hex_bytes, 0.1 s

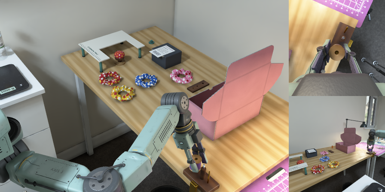R 174 878 784, 34 92 -18, -53 3 -85, 36. Base. Camera 943, -1 60 80, 100 1 0

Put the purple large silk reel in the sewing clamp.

7F080082A800800800BF2800800800
